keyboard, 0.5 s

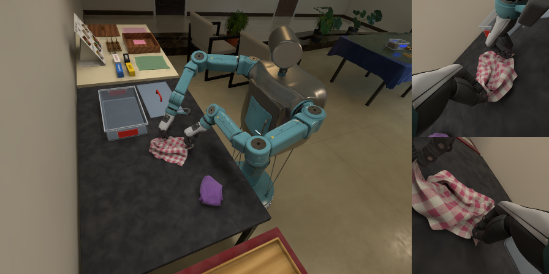R -125 835 837, -1 100 1, -55 0 -83, 0, tips 14 40 124, 22 45 124, 5 50 126. L 15 779 752, 0 100 0, 94 0 34, 0, tips 14 -40 125, 19 -51 126, 3 -49 125. Base. Camera 850, 8 69 72, 99 -12 0

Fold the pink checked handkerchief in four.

R> a2 r22 s2 e1 index 1 1 1 L> a3 r17 s5
